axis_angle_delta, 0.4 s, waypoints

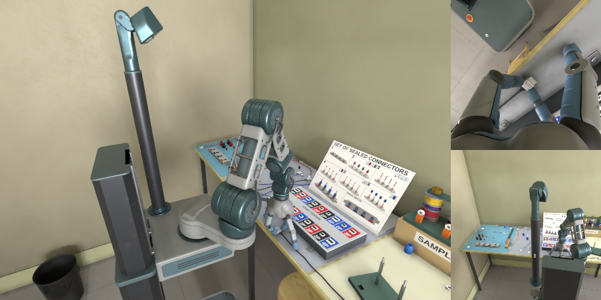R 384 -15 15, 0 0 -100, 100 5 0, 17, tips 0 -19 155, 100 0 155, 0 17 155, -103 0 153. Base. Camera -75 -686 731, 31 86 -40, 93 -36 -5

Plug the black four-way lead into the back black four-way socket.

position: 0.1 0.8 1.4; rotation: 0.16 -0.99 0.04 0.2; gripper: 0.2; thumb: 0.0 0.3 -0.1; index: -0.2 0.0 0.1; middle: 0.0 -0.4 -0.2; ring: 0.5 0.0 0.2
base: 0.0 0.0 0.0
